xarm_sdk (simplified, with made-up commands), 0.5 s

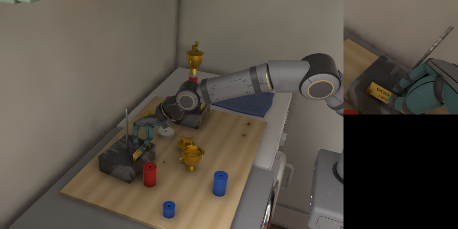R 659 203 97, 8 23 -97, 99 -13 5, 0, tips 13 33 104, 18 44 105, 3 45 105. Base. Camera 279 936 702, 31 -80 -52, -92 -38 4
arm.set_servo_cartesian([659.5, 202.7, 97.3, 176.9, -14.1, 83.1])
arm.set_gripper_position(0)
arm.move_thumb(13.4, 32.6, 103.9)
arm.move_index(17.6, 44.1, 104.9)
arm.move_middle(2.8, 44.5, 104.6)
base.move(0.0, 0.0, 0.0)

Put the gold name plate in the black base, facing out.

arm.set_servo_cartesian([659.0, 198.6, 109.6, 177.0, -21.1, 83.1])
arm.set_gripper_position(5)
arm.move_thumb(13.7, 43.9, 99.6)
arm.move_index(16.8, 35.5, 101.2)
arm.move_middle(3.3, 41.1, 102.9)
base.move(-0.2, -0.1, 0.0)
